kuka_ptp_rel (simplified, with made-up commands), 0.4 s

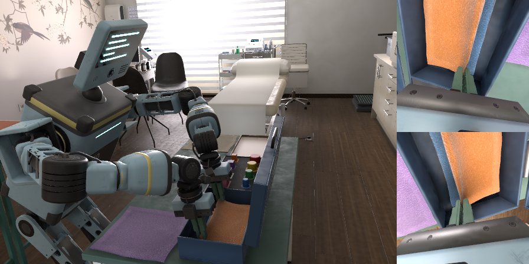R joints 128 41 -109 98 -94 71 -31, 571 -222 61, 18 0 -98, 98 -2 18, 4. L joints 127 7 -107 79 -90 73 -18, 574 -7 61, 19 1 -98, -98 2 -19, 4. Torso joints 372. Base. Camera 840 -1014 654, -29 90 -32, 95 29 -7

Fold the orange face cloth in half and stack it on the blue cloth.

R: PTP_REL {A1 -1.07, A2 0.82, A3 -0.61, A4 2.24, A5 -1.14, A6 -0.57, A7 1.24}
R: GRIP(0.0)
L: PTP_REL {A1 -1.00, A2 0.56, A3 -0.54, A4 2.39, A5 -0.88, A6 -0.85, A7 2.08}
L: GRIP(0.0)
